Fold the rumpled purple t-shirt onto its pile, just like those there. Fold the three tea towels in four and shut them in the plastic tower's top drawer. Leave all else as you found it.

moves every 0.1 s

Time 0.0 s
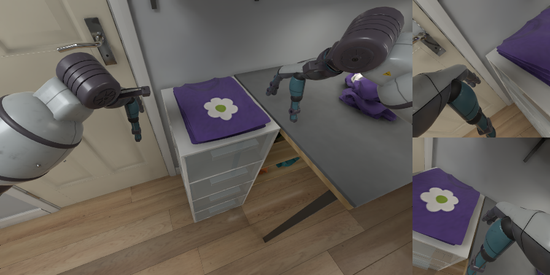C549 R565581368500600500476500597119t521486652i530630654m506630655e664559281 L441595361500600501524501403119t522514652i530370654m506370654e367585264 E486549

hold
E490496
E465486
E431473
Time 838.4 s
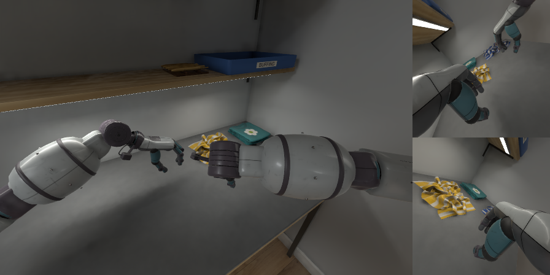C531 R530608368510598515555482582045t521526653i530591655m506592655e622554307 L465607387518598511418521447042t522472653i530410654m506408654e362590284 E506532

R490501517499503501500t500499500i500501500 L506501533499498503500t500502500i500500501m500501500
R490501516499503501500i500501500e487500509 L506501532499498503500i500499500
R490501517499502501500t500498500e486498509 L506501533499497502500
R490502518499502501500e488499508 L505502533499497503500
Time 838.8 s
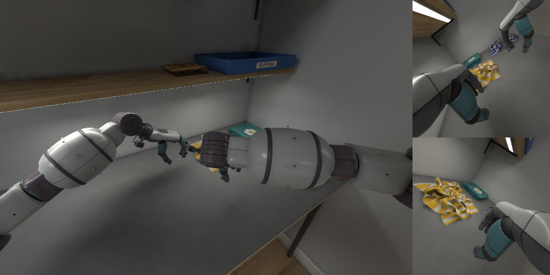C531 R525608375509599512558485580046t521525653i530592655m506591655e615555311 L467608401515599509419517444046t521475653i530409655m506409654e372590295 E506532

R490502517499502501500i500499500 L505503533499497503500
R490502517499502501500 L505502533499497503500
R490501517499502502500 L506501533499497503500
R490502517499503502500 L506502532500497502500
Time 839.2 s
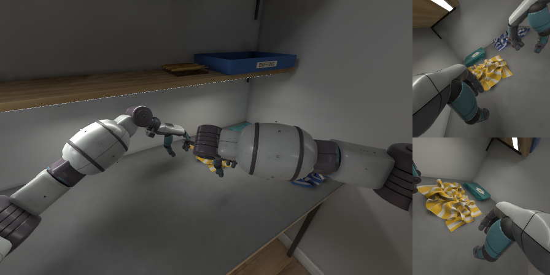C531 R521609382508599509561488578046t521525653i530591655m506591655e609555315 L469609415510599506421512441046t521475653i530409655m506409654e382589305 E506532

R488504519499504502500 L508503533500497502500
R486507521499506501500e476503511 L509506533500498502500
R486508522499507501500e475502511 L510507533499498502500
R486508522499507502500e474504510 L510507533499497502500
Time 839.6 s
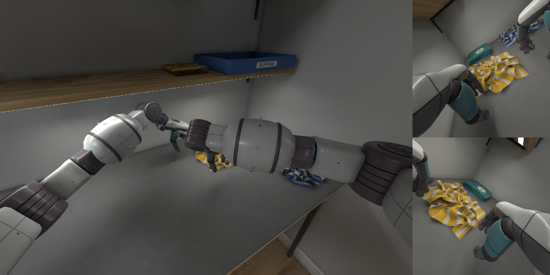C531 R515612391507600506568491573046t521525653i530591655m506591655e599557319 L473612429508600504422509438046t521475653i530409655m506409654e394586314 E506532

R486508522499507502500e474505509 L511506533500497503500
R486508521499507502500 L511506533500497503500
R486508521499508502500 L511507533500498502500
R487507520500507501500 L509506531500498502500
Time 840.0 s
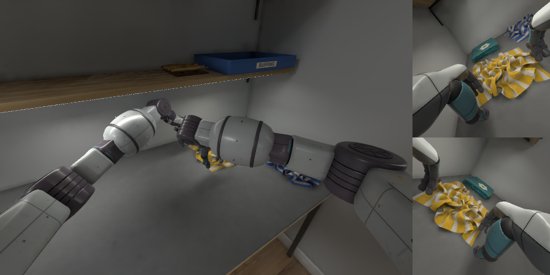C531 R509615400504600503576495564046t521525653i530591655m506591655e587560323 L477615443505600503424505435046t521475653i530409655m506409654e408581324 E506532

R492504513500504501500 L506504519
L502500507501499501500
R500499500501500500500
hold
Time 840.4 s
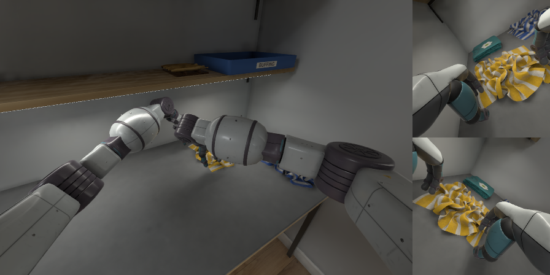C531 R508616402504600503578495563046t521525653i530591655m506591655e583560324 L478615446504600503425505434046t521475653i530409655m506409654e414579327 E506532

R500500500
hold
L500502501
R501500501
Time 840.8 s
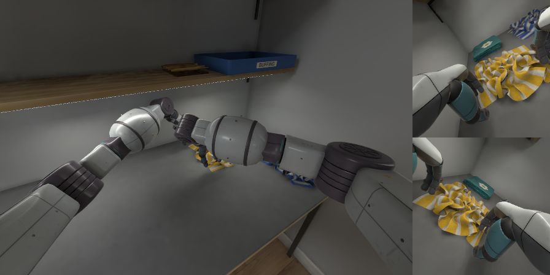C531 R508616402504600503578495563046t521525653i530591655m506591655e583560324 L478615446503600503425505434046t521475653i530409655m506409654e414579326 E506532

hold
hold
hold
R502502499500501500500 L501503503500499500500
R503504499500503500500 L502506505500498500500
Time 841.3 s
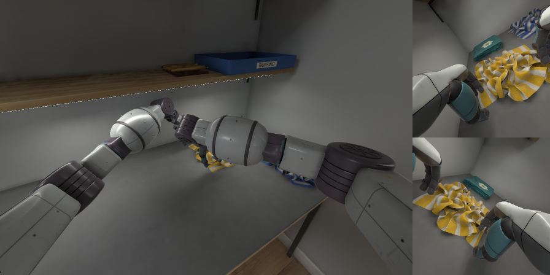C531 R509617402504600503578495562046t521525653i530591655m506591655e583560324 L478616447504600503425505434046t521475653i530409655m506409654e414579327 E506532

R504505499500504500500 L503507505500497500500
R504505499500503500500 L503507505
R504505499500503500500 L503507505500498500500
R504505498500504500500 L503507506500497500500
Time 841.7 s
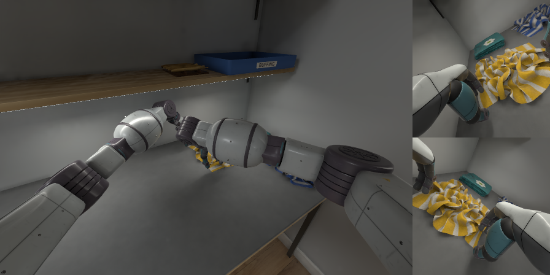C531 R510619402504600503581495558046t521525653i530591655m506591655e583562323 L479619449504600503428505431046t521475653i530409655m506409654e417580327 E506532

R504505498500504500500 L503507506
R504505499500503500500 L503507505501498500500
R503505500e501500500 L502506503
R501507500e499499501 L501506501e499500500
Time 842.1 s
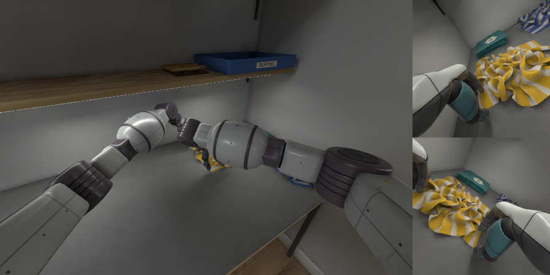C531 R512621401504600503584495555046t521525653i530591655m506591655e583563323 L480622451504600504430505429046t521475653i530409655m506409654e419580328 E506532

R499507500 L500505500
R499508500 L499505500
R500508500 L500506500
R500508501 L500505500
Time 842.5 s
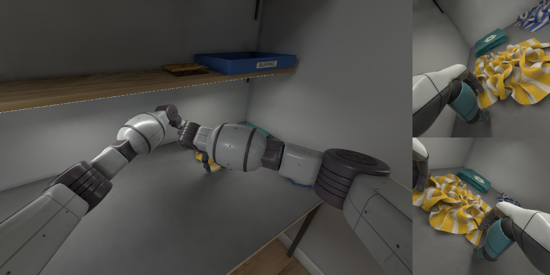C531 R511624401504600503583495555046t521525653i530591655m506591655e583564323 L480624451504600504430505429046t521475653i530409655m506409654e419580327 E506532

R499508503 L500505500
R498509504 L500506500
R498506503 L500506500
hold
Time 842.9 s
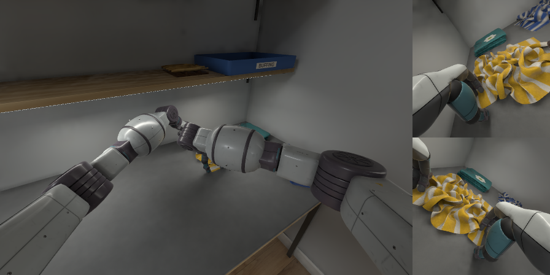C531 R511626403504600503583495555046t520525653i530591655m506591655e582566323 L480625451503600504430505429045t521475653i530409655m506409654e419581328 E506532

hold
R500505502t502501501i500498500m500498500 L501506502t501500501i500502500m500501500
R501505502t502504501i500495500m500495500 L502506502t500496501i500505500m500505500
R502505503i500495500m500495500 L502506503i500505500
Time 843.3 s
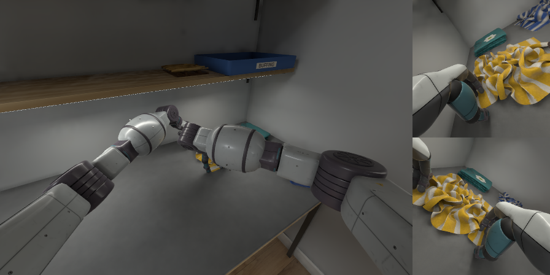C531 R511626403503600503583496555042t519525654i530587655m506588655e582566323 L481625452503600504430505429043t521475654i530412655m506412654e420580328 E506532

R503506503t502506500i500495500m500495500 L503506503t500494500i500505500m500505500
R504506503t502507500i500495500m500495500 L503506504t500493499i500505500m500505500
R504506503t502508500i500495500m500495500 L503506504t500492499i500505500m500505500
R504506504i500494500m500495500 L503506504i500505500m500505500
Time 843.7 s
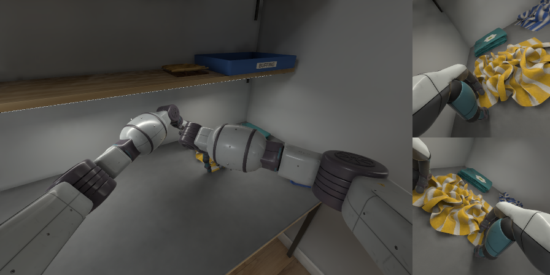C531 R512626404503600503583496555034t520527654i530581655m506582655e583566323 L481625453503600503430505429033t521471653i530418655m506418654e422580329 E506532

R504506504t502509499i500494500m500495500 L503506504t500494500i500505500m500505500
R505506503t502509499i500494500m500495500 L503506504t501495500i500505500m500505500
R505506503t501509499i500494500m500495500 L503506504t501494500i500505500m500505500
R504506503i500494500m500495500 L503506503t500493500i500505500m500505500
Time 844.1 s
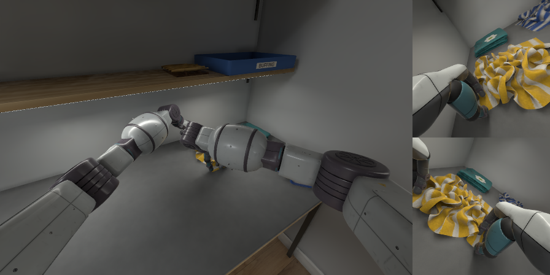C531 R513626405503600503583496555021t521533654i530574655m506576655e583566323 L482625454503600504430505429023t521468654i530424655m506424654e423579330 E506532

R504506503t501507500i500494500m500494500 L503506503t500493500i500506500m500505500
R505506503i500494500m500494500 L503506503t500492499i500506500m500505500
R505506503t501508500i500493500m500494500 L504506504t500491499i500506500m500505500
R505506503t500509499i500493499m500494499 L504506504t500492499i500506500m500505500
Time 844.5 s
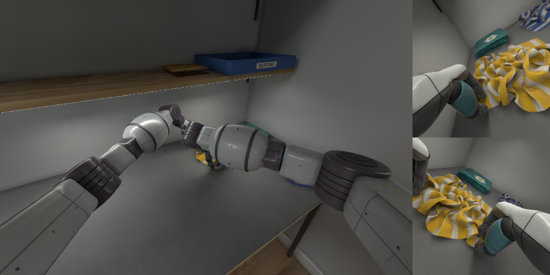C531 R514626405503600503583496555010t521537654i530566655m506568655e584566323 L483625455503600504430505429010t521461654i530431655m506431655e425578330 E506532

R505506503t500510499i500493499m500494500 L503506503t500493500i500506500m500505500
R505506503t500510499m500495500 L502506503t501494500i500507499m500505500
R504506503t500508499m500495500 L502506503t501493500m500505500
Rt500507500 L502506503t501491499m500505500
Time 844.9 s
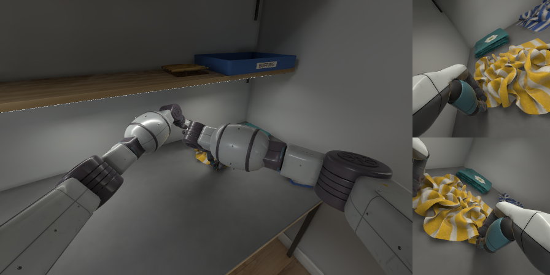C531 R515626406503600503583496555000t521544654i530561654m506562655e584566323 L484625455503600504430505429000t521457654i530439654m506437655e426578331 E506532

Rt501508500 Lt500491499
Rt501509499 Lt500491499
Lt500492499
Rt502520493i499489496m500495497 Lt500491499
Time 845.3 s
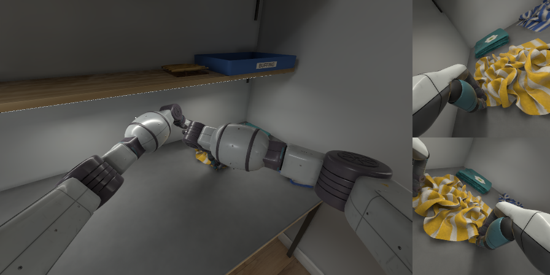C531 R515626406503600503583496555000t521547655i530562655m506561655e584566323 L484625455503600504430505429000t521452655i530437655m506439655e427578331 E506532

Rt504533486i499480491m501490495 Lt502482494i499510496m500505497
Rt506542480i498474487m502487493 Lt504469487i499520492m501509495
Rt506540480 Lt506459480i498527487m501512493
Rm502493495
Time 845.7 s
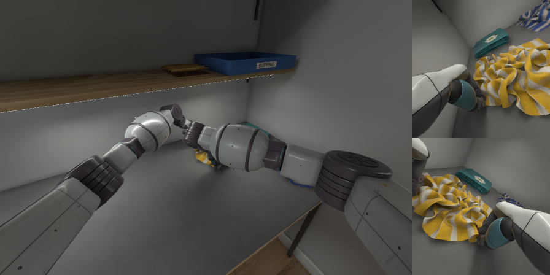C531 R515626406504600503583495555000t520552653i530561655m505555652e584566323 L484625455503600504430505429000t520449654i529438655m505443653e427578331 E506532

R501504501 L500504501i500527487
R501499500 L500500501
R500494500 L499494500
R499489499e501491502 L498489500
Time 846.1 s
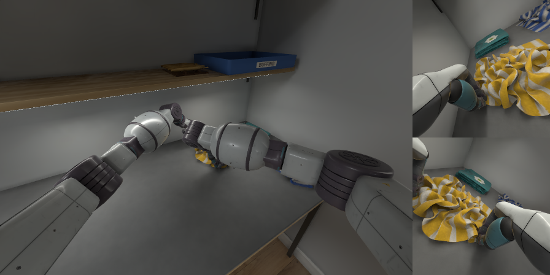C531 R515624405504600503583495555000t522552653i531562655m508557652e584565322 L484623455503600504430505429000t520448653i530439655m504444652e426578330 E506532

R498486497t505538481 L497486498
R497486493500498499500 L495487496
R496488491500497500500 L491488494
R496490490500496500500 L490490493
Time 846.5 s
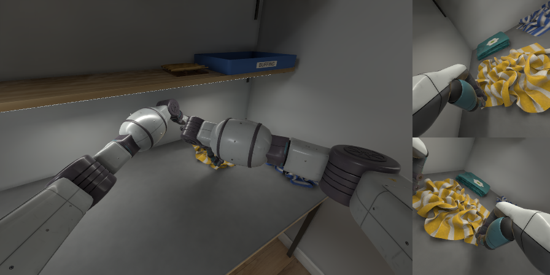C531 R514619403504600503582495557000t522552653i531562655m508557652e586562323 L481618453503600504430505429000t520448653i530439655m504444652e422577330 E506532

R495490490499496500500 L489490493
R495489489499496500500t499500500i499502500m497508502 L490489494499500500500t501500500i499497500m501492502
R496489489500496500500i499503500 L490489494t501501500i500497500
R496489489500496500500 L490489493i500498500
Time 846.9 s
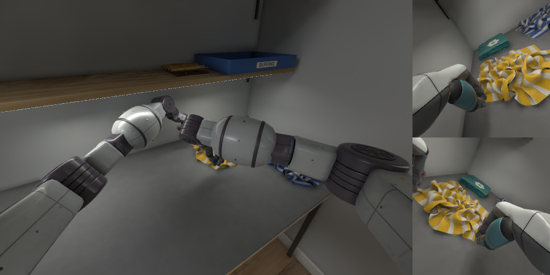C531 R512614398504600504578494562000t520551654i530565655m506563654e589560322 L477613450503600504430505429000t520449654i530435655m505437654e416577328 E506532

R496490491500496500500t502512496i499492497m500499500 L491490493t501498498i500501499m501498500
R497494495t503516495i499489496m501496498 Lt501493497i500504498m500501499
Rt502510497i500493497m500497499 L498499499t501495498
R500501500499500500500t502504499i500497499m500500499 Lt501497499i500502499m500501500
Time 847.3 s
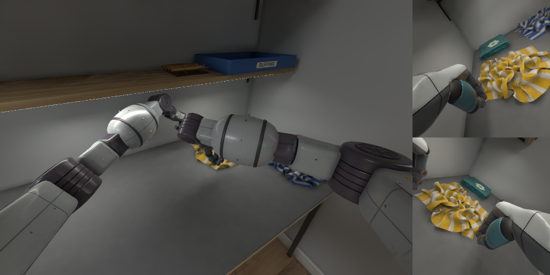C531 R511612396504600504576494564000t520553653i530565655m506563654e590559322 L475611449503600503430505429000t520448652i531435654m505436654e413577327 E506532

Rt501501499i501499499m500501500
Rt501500499i500499499
hold
R499499499t501503499i500498499m500499500e499496501 L500499499
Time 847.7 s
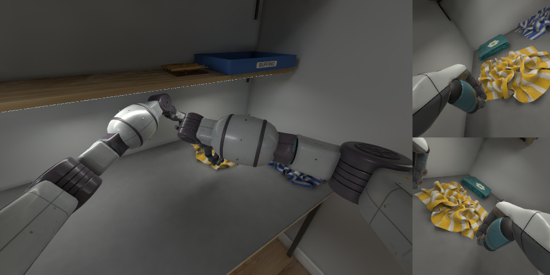C531 R511612396504600503576495564000t520551653i530565654m506564654e590559322 L475611449503600503430505429000t520449653i531435654m506437654e413577327 E506532

hold
hold
Li500502500
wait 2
R499502500499501501500t501499500i500501501m500503501 L501501500499501501500t501501500i500499500m500497500
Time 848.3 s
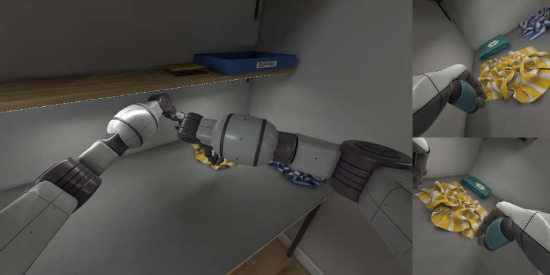C531 R511612396504600503576495564000t520552653i531566654m506563654e590558322 L475611448503600503430505429000t520449653i531435655m506437654e413577327 E506532

R499504501498502503500t501487501i500512502m500514501e499497501 L502504500498503503500t500512501i501487501m500486501
R499505502497502504500t500475501i501520501m500521502e501494501 L503506500497505504500t500524501i500477500m500481500
R500505503496502505500t500475500i500521500m500522500e501493501 L503506500496506504500t500524500i499480500m500478500
R500506502496502505500i499516499m500515499e501498500 L503506500496505505500i499485499m500484500
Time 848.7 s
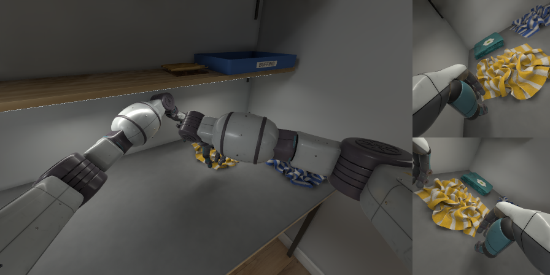C531 R510614396499600499578502562033t521530654i531584656m506584656e590556322 L476613448499600499425498434032t520469654i531415655m506417654e417574329 E506532

R500504502497503505500i499508499e502500499 L503505501496505505500i499494499
R500505502497503505500t500498500e501505499 L503506501496505505500t501502500m500497500
R499505502496502505500t501500500 L503506500496506504500
R500507502497501503500 L503506500498504503500
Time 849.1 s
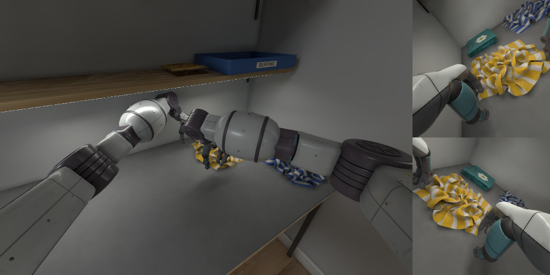C531 R510616397492599494580510559047t521524653i530592655m506591654e590558322 L477615448492599494421490440046t521476653i530409654m506409654e425569333 E506532

R500507501i500499500 L502506500
R500507501 L500507500500500501500
R500507501 L500507501
R501507501 L501507501
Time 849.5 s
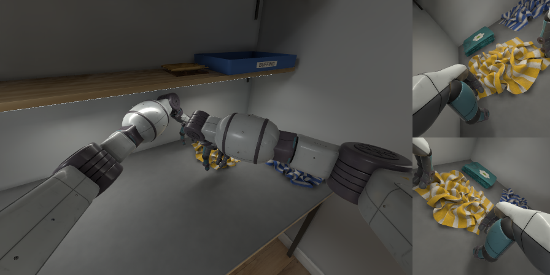C531 R510619397491599493580512559046t521524653i530591655m506591654e590560322 L477618448490599493420488441046t521476653i530409654m506409654e427569333 E506532

R501508501 L502507500
R501507501 L501507500
R500506500 L501506501
R500505500 L500505501
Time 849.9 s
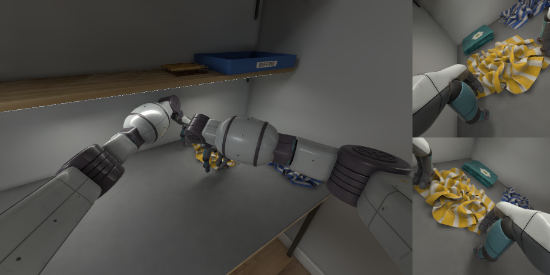C531 R510622398491599493580512559046t521524653i530591655m506591654e589561322 L478621449490599493420488441046t521476653i530409654m506409654e428570333 E506532

R500505500 L501504500
R499505501 L501505500
R499505501 L500504500
R500504501 L500504500
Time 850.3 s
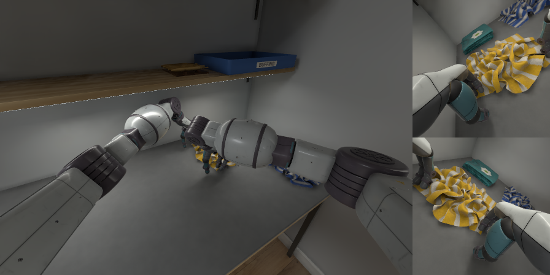C531 R510624398491599493580512559046t521524653i530591655m506591654e589562322 L478623449490599493420488441046t521476653i530409654m506409654e429571333 E506532

R500504500 L500504500
R500503500
hold
hold
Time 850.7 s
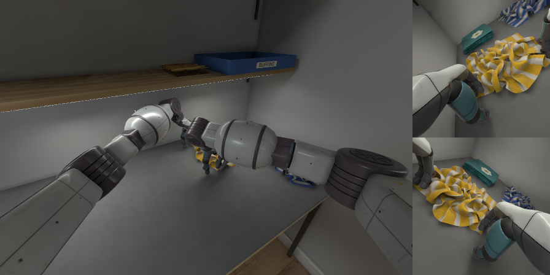C531 R510625398491599493580511559046t521524653i530591655m506591654e589563322 L478624449490599494420488441046t521476653i530409654m506410654e429572333 E506532

R499502500i500501500 L499502500m500498501
R496502497 L497502498
R492502494 L495502497e492499499
R490502493 L493502496
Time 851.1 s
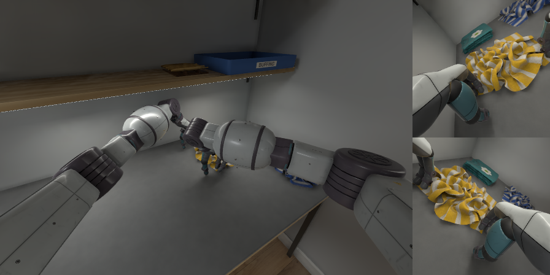C531 R508625397491599493580511559047t522524653i530593655m506591654e588563322 L477624448490599494420488441047t521476653i530409654m506408655e427572332 E506532

R489502492 L492501495
R490502492i499498499e497499501 L492501495
R490502492i499497499 L493501496
R490502493 L493501496m501501500
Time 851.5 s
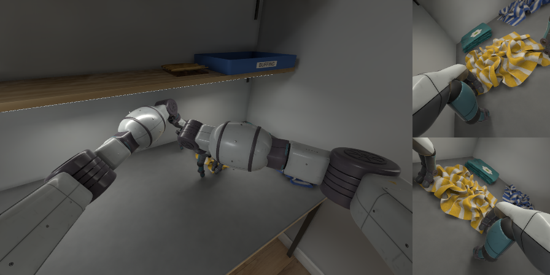C531 R504625393491599493580511559047t522524653i529592654m506591654e586563322 L474624446490599493420488441047t521476653i530409654m506408655e422573331 E506532

R490501493i500498500 L493501496
R490501493 L493501496
R490501493 L494501496
R494497496i501499501 L496497498
